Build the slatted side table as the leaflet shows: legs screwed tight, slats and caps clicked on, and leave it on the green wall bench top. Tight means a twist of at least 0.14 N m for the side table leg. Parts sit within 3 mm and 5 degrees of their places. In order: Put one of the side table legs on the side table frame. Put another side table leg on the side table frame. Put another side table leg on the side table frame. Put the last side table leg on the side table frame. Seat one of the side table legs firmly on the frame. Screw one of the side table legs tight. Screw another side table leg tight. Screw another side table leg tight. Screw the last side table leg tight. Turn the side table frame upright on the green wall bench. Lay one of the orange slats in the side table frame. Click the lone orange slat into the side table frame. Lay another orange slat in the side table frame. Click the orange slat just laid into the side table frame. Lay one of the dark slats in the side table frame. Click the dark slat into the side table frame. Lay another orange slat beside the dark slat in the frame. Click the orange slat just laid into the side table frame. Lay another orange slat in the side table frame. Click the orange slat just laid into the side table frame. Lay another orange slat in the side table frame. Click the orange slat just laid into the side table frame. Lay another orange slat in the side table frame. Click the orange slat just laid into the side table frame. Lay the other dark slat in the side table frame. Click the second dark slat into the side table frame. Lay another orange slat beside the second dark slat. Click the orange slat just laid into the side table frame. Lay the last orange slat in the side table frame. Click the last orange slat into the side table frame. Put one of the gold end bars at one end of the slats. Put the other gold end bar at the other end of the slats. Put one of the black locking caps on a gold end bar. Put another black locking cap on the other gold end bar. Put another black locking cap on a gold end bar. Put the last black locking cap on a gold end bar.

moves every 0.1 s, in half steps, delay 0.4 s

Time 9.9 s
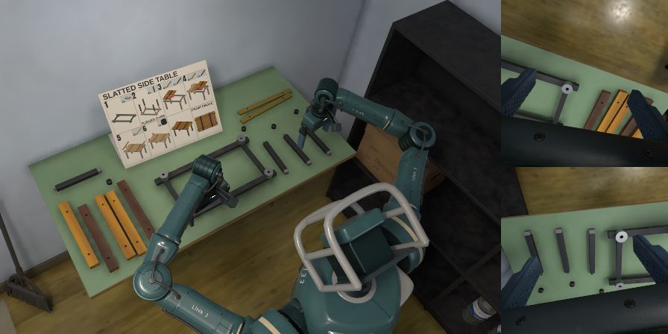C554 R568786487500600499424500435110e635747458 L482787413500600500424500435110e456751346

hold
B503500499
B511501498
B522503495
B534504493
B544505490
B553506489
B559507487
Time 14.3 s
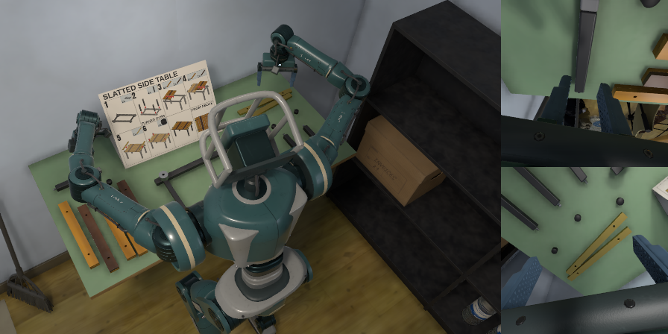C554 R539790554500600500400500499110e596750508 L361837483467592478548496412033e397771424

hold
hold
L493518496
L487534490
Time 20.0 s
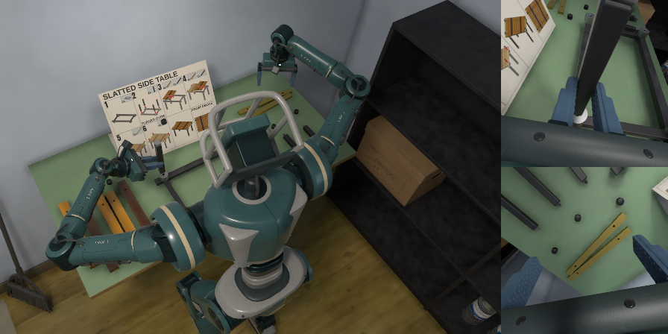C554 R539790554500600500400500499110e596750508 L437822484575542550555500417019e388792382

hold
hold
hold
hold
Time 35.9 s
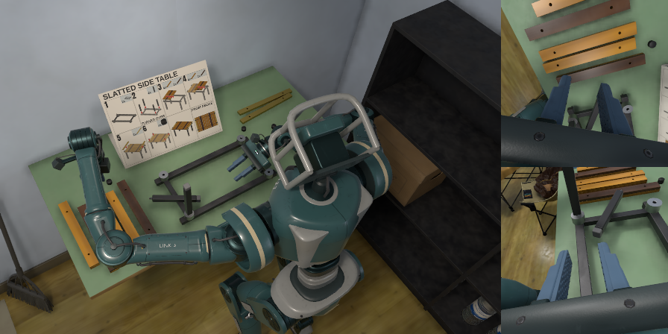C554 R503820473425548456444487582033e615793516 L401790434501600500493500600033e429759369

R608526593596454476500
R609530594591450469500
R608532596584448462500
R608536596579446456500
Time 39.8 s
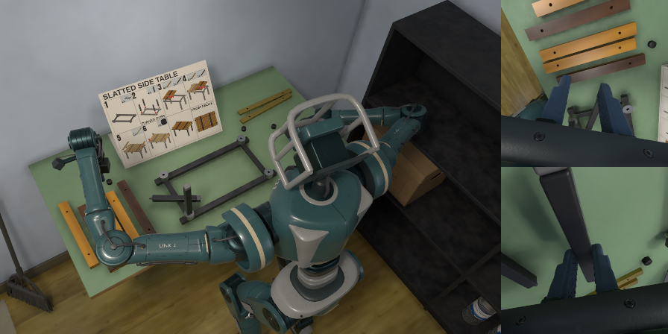C554 R561839530464591522410473466019e652773502 L401790434501600500493500600033e429759369

R442446422406546523500
R445462410401542516500
R449482403401534510500e485512513
R458504409412526504500e480516514
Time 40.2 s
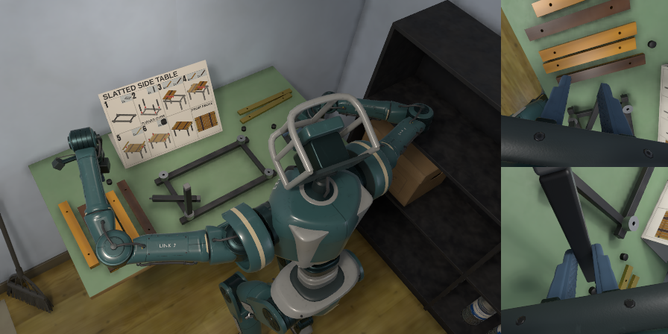C554 R551821518441580490421444526019e654771500 L401790434501600500493500600033e429759369

R469522428431516500500
R482528452453508499500
R493526476475504500500
R498516490490502499500
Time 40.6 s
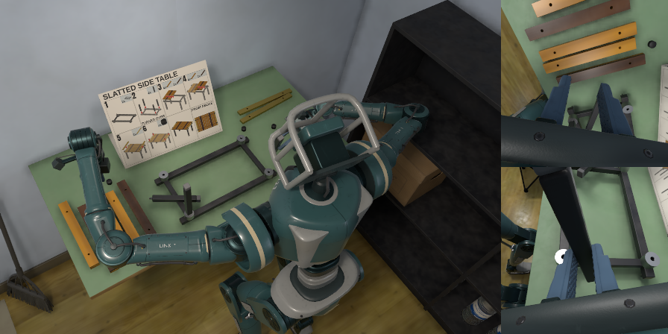C554 R540815499426555461441475577019e652772502 L401790434501600500493500600033e429759369

hold
R500502500500500500500
hold
hold
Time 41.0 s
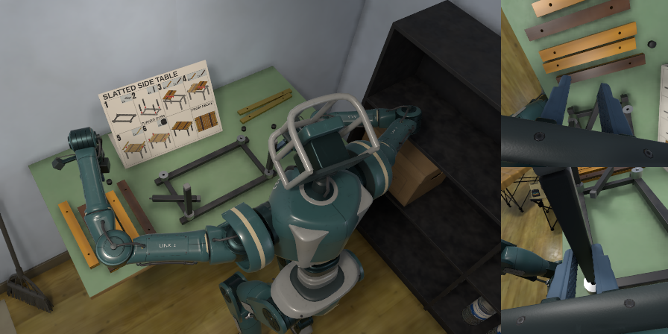C554 R536820491424542451446500584019e649777504 L401790434501600500493500600033e429759369

hold
R501502501501498501500
R501504501501496501500
R500506500
R501506499
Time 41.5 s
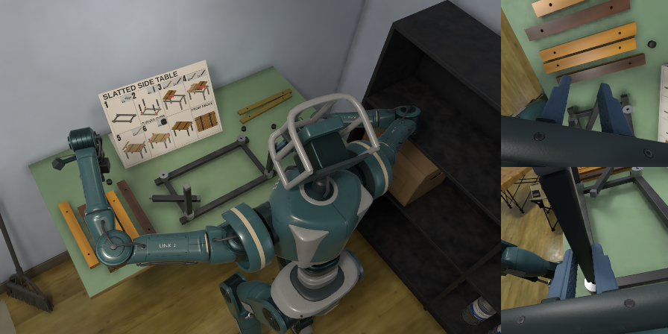C554 R536821490424542451446500584019e649777504 L401790434501600500493500600033e429759369

R501508499
R500510500
R500510500
R500510500
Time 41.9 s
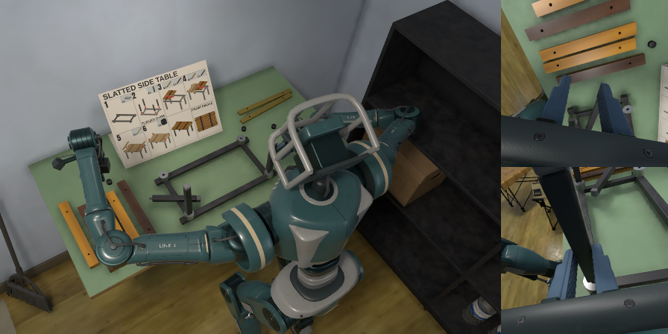C554 R536822491424542450444499583019e648778504 L401790434501600500493500600033e429759369

R500510500
R500500500500500500500
hold
hold
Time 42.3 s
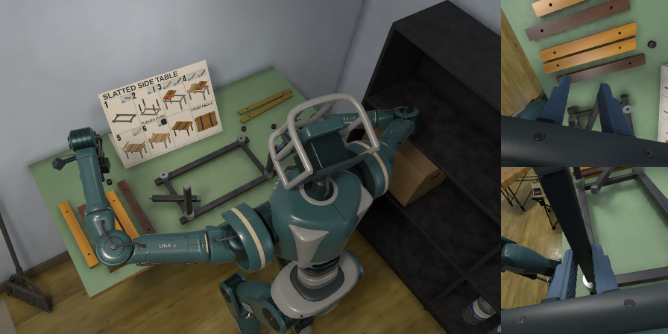C554 R536824491425542450444500583019e648778504 L401790434501600500493500600033e429759369

hold
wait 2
R500500500500500500514
hold
hold
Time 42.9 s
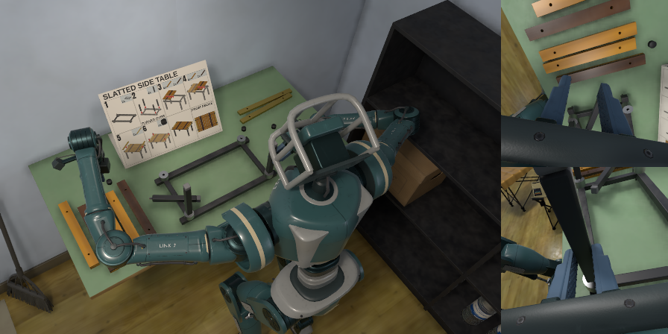C554 R536824491425542450444500583019e648778504 L401790434501600500493500600033e429759369

hold
hold
R513492510
R531482522503500500500
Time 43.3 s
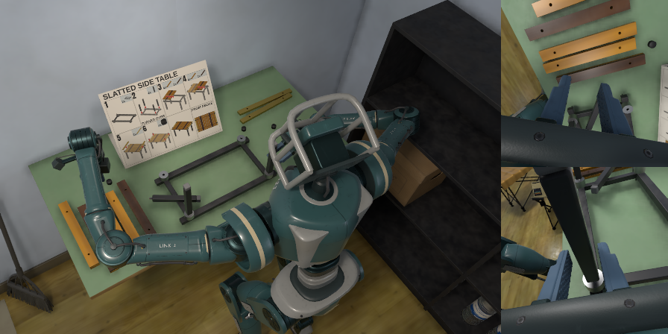C554 R536824491425542450444500583033e648778504 L401790434501600500493500600033e429759369

R546478545520496500500
R555480564541488498500
R558490592568474496500
R558504615590462493500
R560518622600450486500
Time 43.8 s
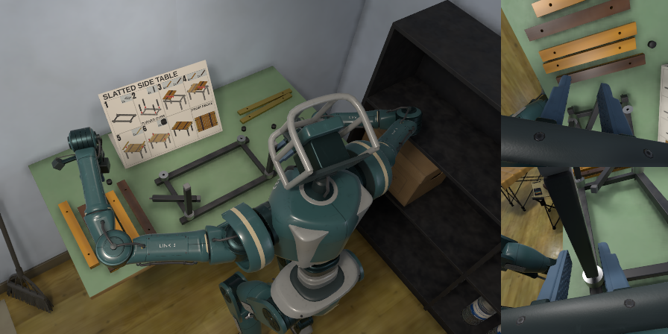C554 R539822493425543450444499583033e650777503 L401790434501600500493500600033e429759369

R564526618599442479500
R574536611594432472500
R582544602587428465500
R593552585579426459500
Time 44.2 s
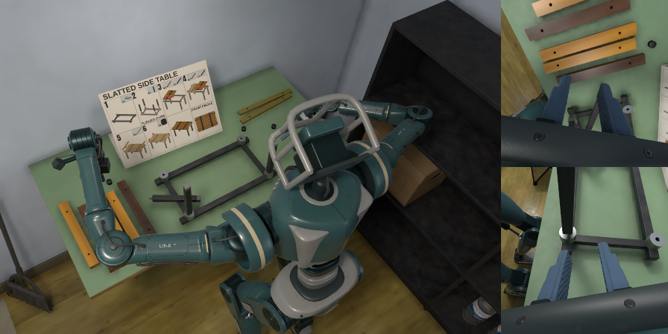C554 R551820511433564463431466565033e655772499 L401790434501600500493500600033e429759369

R601556565566428455500
R593556542550438460500
R572550523535454467500
R543540508519474480500
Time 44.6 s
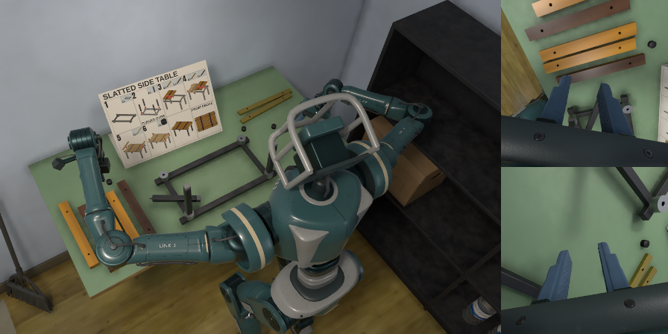C554 R567827533459591491409459498033e654771501 L401790434501600500493500600033e429759369

R518530501507488490500
R504516501
hold
hold
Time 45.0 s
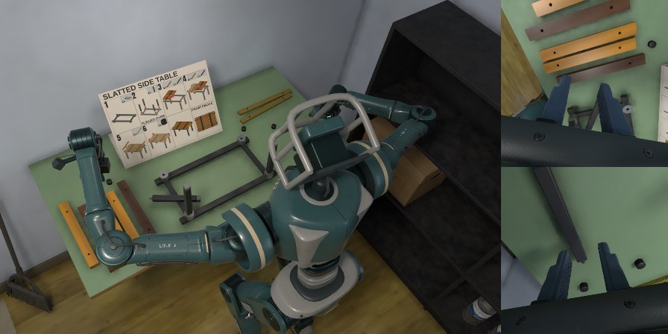C554 R585837544485598515414494450033e657771497 L401790434501600500493500600033e429759369

hold
R497520503
R497538506
R497546506
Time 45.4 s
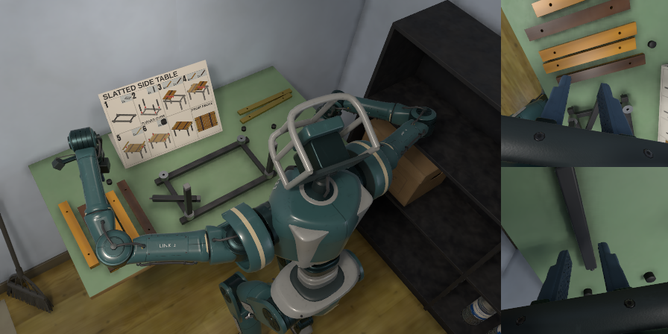C554 R588841544488598517416499445033e657771497 L401790434501600500493500600033e429759369

R497542506e487504513
R496534504
R497524506503502500500
R499514501
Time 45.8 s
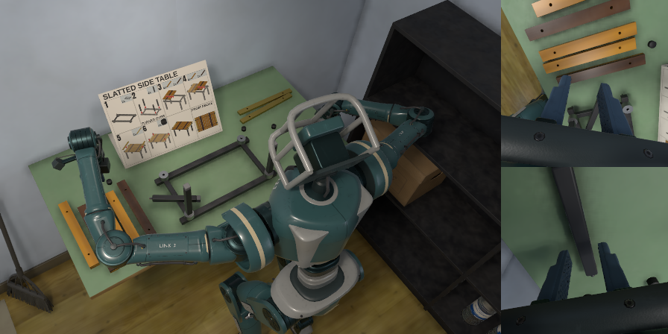C554 R587846545488598517416499445033e656772498 L401790434501600500493500600033e429759369

R499504501500500500500
hold
hold
R500500500500500500467
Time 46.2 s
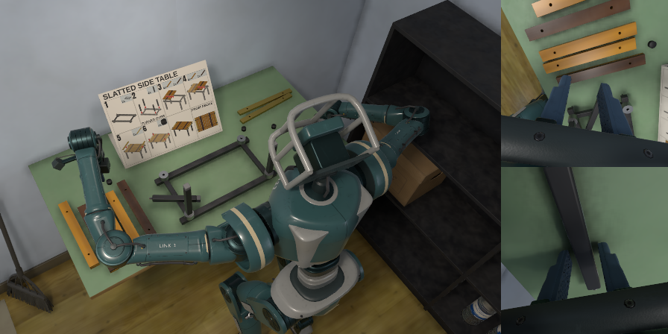C554 R587853546489598518416500446033e654773500 L401790434501600500493500600033e429759369

hold
hold
hold
hold
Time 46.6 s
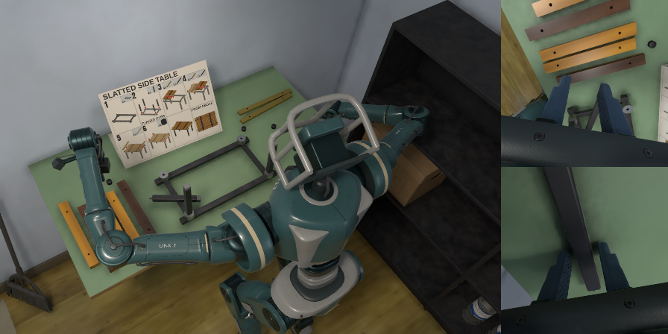C554 R587853546488598518416500446033e654774500 L401790434501600500493500600033e429759369

hold
R500496500
R497480500497502503500
R490460499494508509500
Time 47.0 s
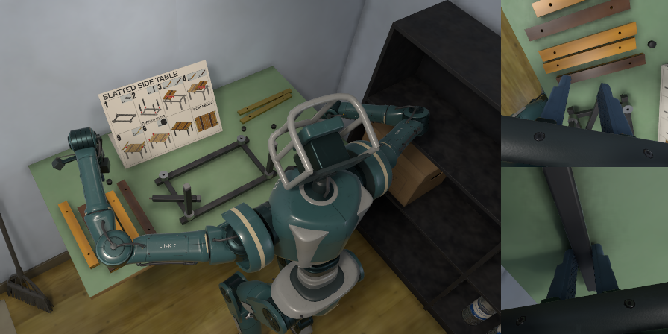C554 R587853546488598518416500446019e654774500 L401790434501600500493500600033e429759369

R465438493485522519500
R439424485471536530500
R412418482457548539500
R396418480446556545500
R385424478434558545500
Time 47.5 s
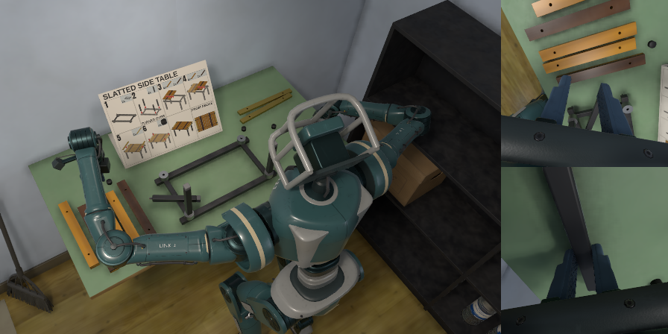C554 R585848545485598515414495449019e654773500 L401790434501600500493500600033e429759369

R381428474424558541500
R377436472416554535500
R374442472411550531500
R371454472408542525500e427528538
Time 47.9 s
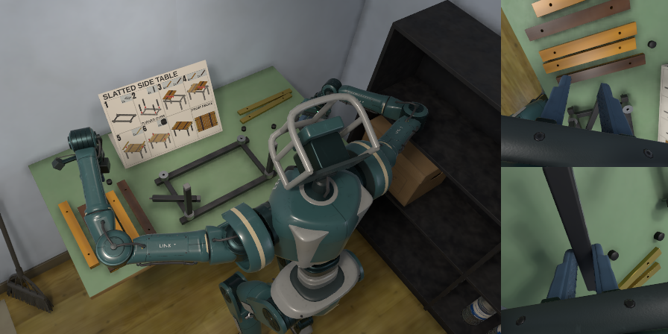C554 R566831542459591494410459490019e651772503 L401790434501600500493500600033e429759369

R371466472408534520500
R377482475414526514500
R389498476424518510500
R413514480441510507500
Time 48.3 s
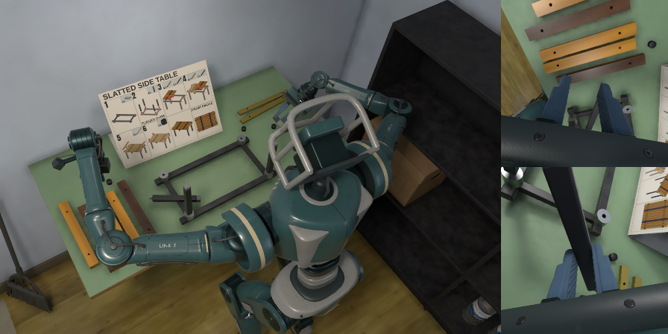C554 R540818536432564466429452551019e640776510 L401790434501600500493500600033e429759369

R436524485456506505500
R466526492473504502500
R487522496487502502500
hold
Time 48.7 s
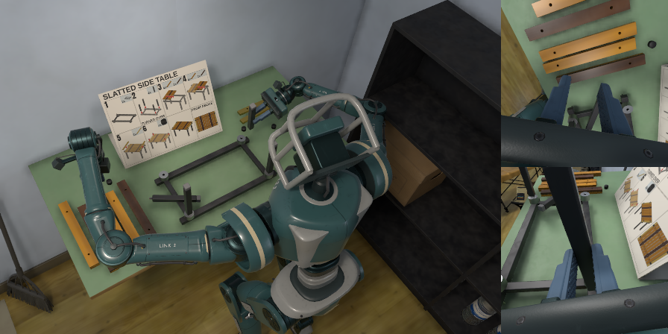C554 R516815531420532449443487581019e623785516 L401790434501600500493500600033e429759369

R500504500
hold
hold
R501502501
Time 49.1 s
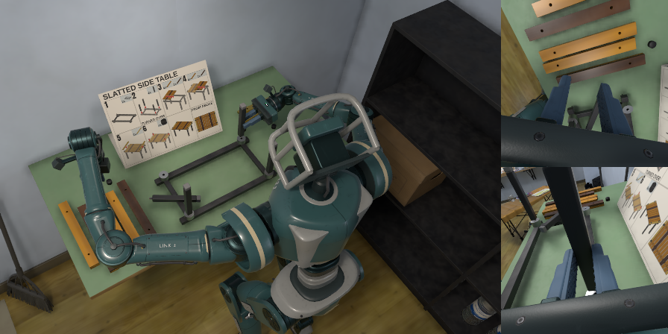C554 R509820530418521446445500583019e613792516 L401790434501600500493500600033e429759369

R504506501
R504508501
R503508500
R500508500
R500508500
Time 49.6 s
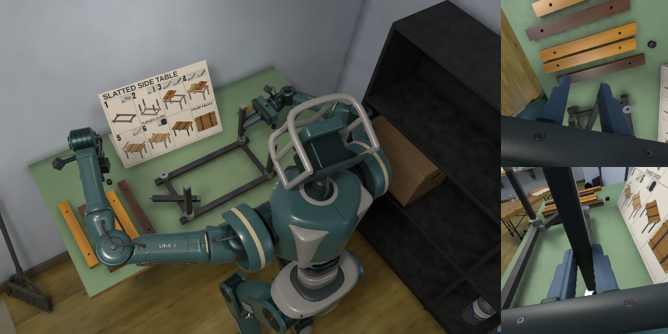C554 R509820530418521446445500583019e613793516 L401790434501600500493500600033e429759369

R500510500
R500512500
R500500500
hold
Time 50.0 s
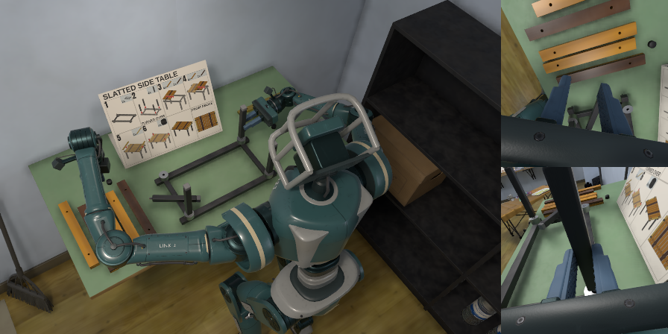C554 R510822530418521446445500583019e613793516 L401790434501600500493500600033e429759369

hold
hold
hold
hold
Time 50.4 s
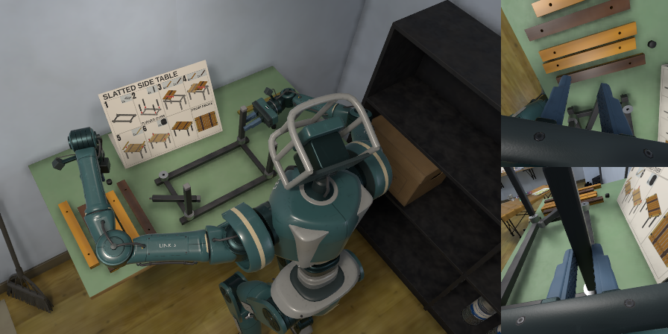C554 R510823530418521446445500583019e613794515 L401790434501600500493500600033e429759369

hold
R500504500
R500506500
R499506499
R500506500
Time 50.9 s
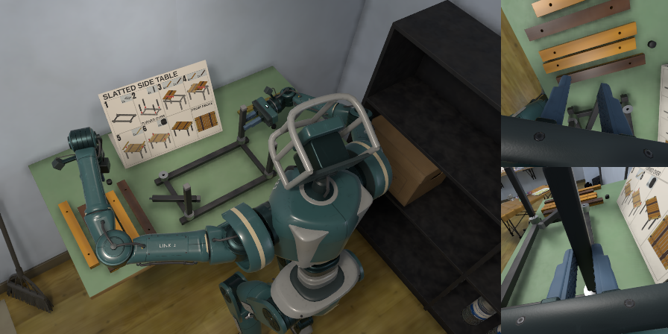C554 R510822530418521446445500583019e613794516 L401790434501600500493500600033e429759369

R500506500
R500506500
hold
hold
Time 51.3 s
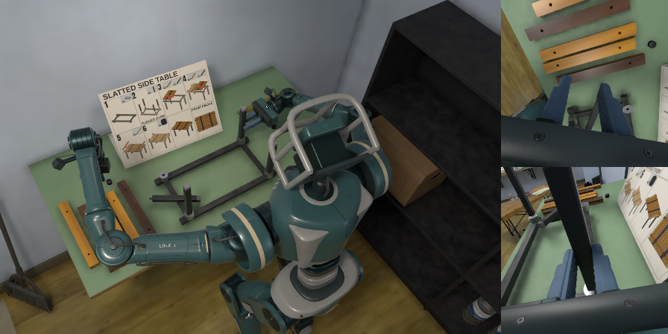C554 R510823530418521446445500583019e613794515 L401790434501600500493500600033e429759369

hold
R499506499
R500506500
hold
R501506501
hold
R501506499
R501506496
R501506499
R500506497
R499506496
R497506497
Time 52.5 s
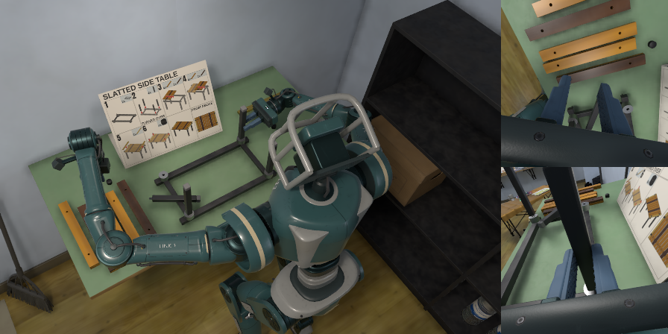C554 R510823530418521446445500583019e613794515 L401790434501600500493500600033e429759369

R497506500
hold
R496506499
R496506501
R497506503
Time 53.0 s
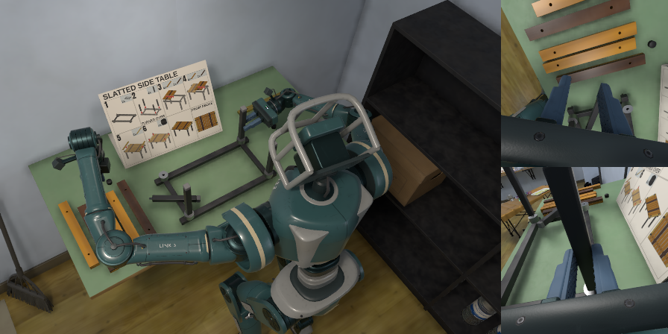C554 R510823530418521446445500584019e613794515 L401790434501600500493500600033e429759369

R499504504
R500506503
hold
R503506503
R504506504
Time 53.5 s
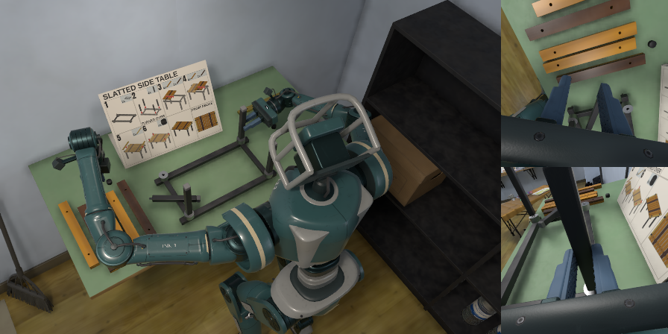C554 R510823530419521446444500583019e612794515 L401790434501600500493500600033e429759369

R504506501
R506506500
R508506500
R507506498
R506506497
R504506496
R503506494
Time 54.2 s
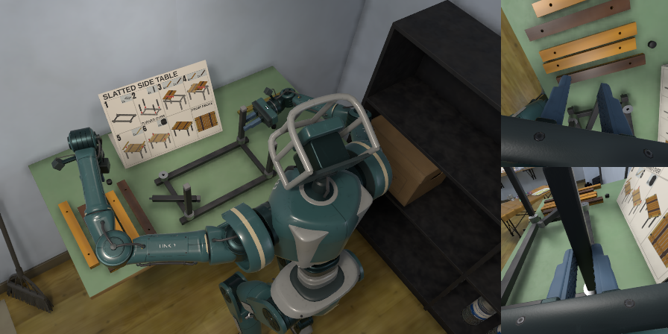C554 R510823530418521446445500583019e613794515 L401790434501600500493500600033e429759369

R500508494
R497508494
R496506493
R493506493
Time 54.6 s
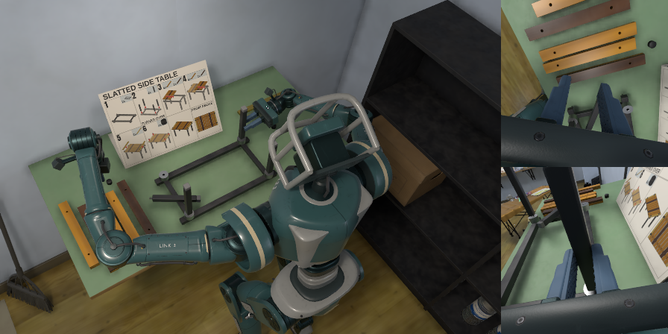C554 R510823530418521447445500584019e613795515 L401790434501600500493500600033e429759369

R490506493
R489506495
R490506496
R493506499
R494506503
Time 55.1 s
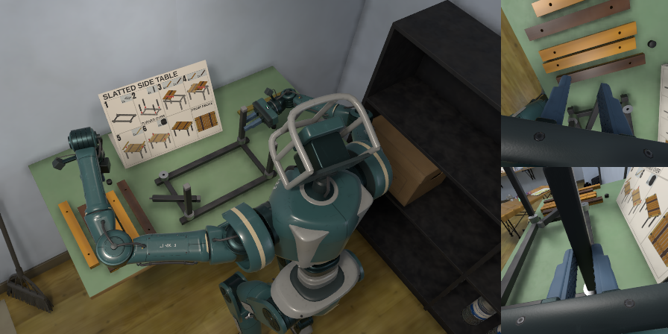C554 R510823530418521446445500584019e613795515 L401790434501600500493500600033e429759369

R497506503
R500506506501500499500
R502506507
R504506510
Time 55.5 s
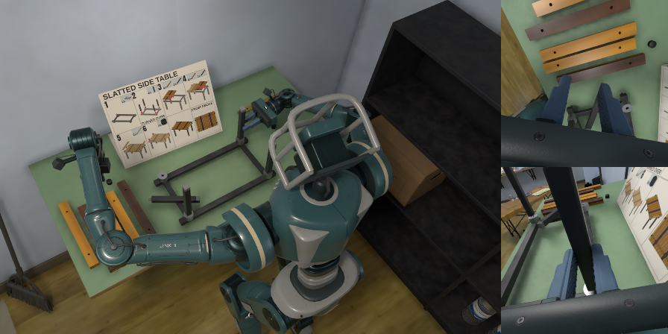C554 R509823530418521446445500583019e612795515 L401790434501600500493500600033e429759369

R506506511
R507506513
R510506513
R513506510
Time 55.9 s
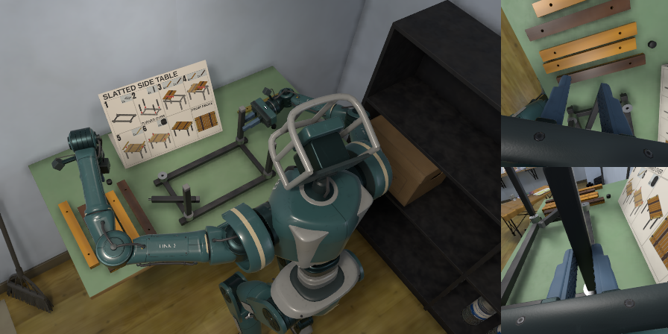C554 R509823530419521445444500583019e611795515 L401790434501600500493500600033e429759369

R513508507
R510508504
R510508501
R508508500
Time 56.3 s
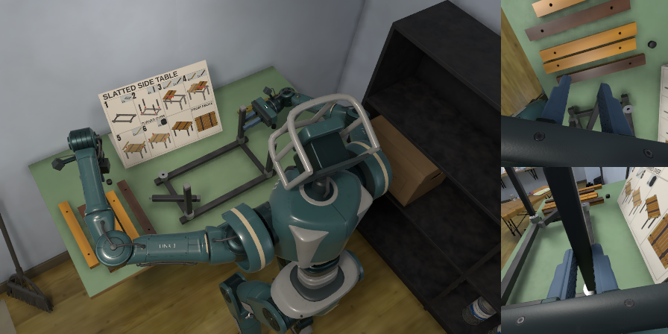C554 R510823531419521445444500583019e611795515 L401790434501600500493500600033e429759369

R508506497
R507508496
R507508493
R504508493
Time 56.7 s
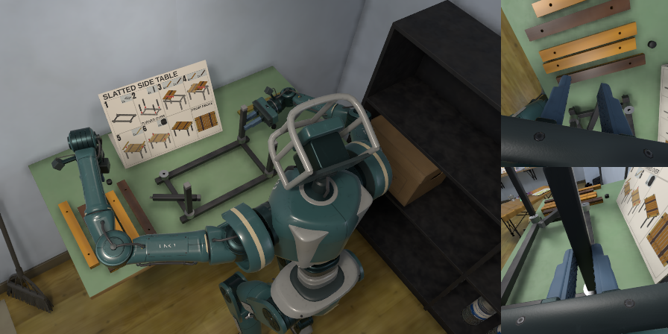C554 R511823531418520446445500583019e612795515 L401790434501600500493500600033e429759369

R501508490
R498508490
R497506489
R496506487
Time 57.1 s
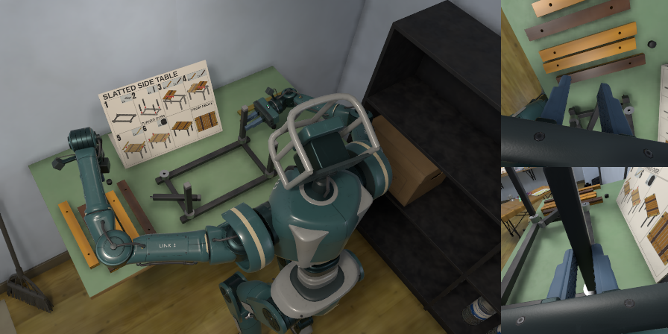C554 R511823531418521446445500584019e613795515 L401790434501600500493500600033e429759369

R493506487
R491506489
hold
hold
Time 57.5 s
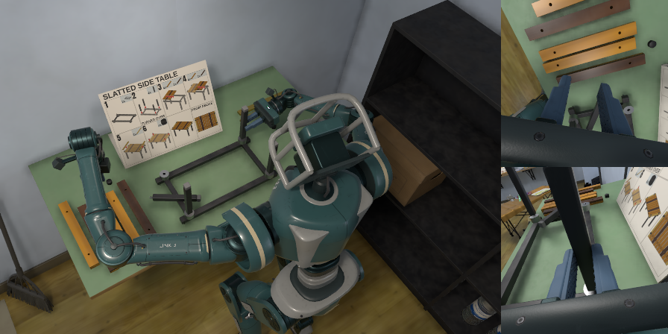C554 R511823530418521446445500584019e614795515 L401790434501600500493500600033e429759369

hold
R499506499
hold
R500506500501502499500
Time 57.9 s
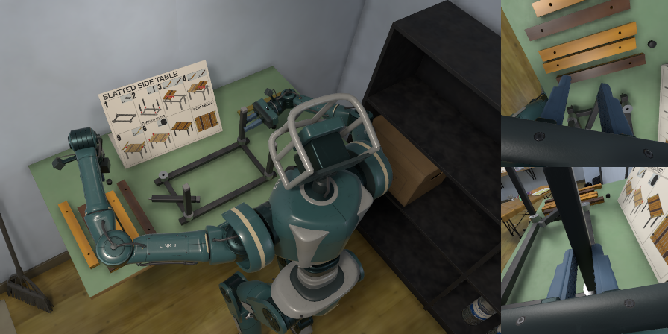C554 R510823529418521446445500583019e614795515 L401790434501600500493500600033e429759369

hold
R499508499
R496506499
R494506500
R493508499
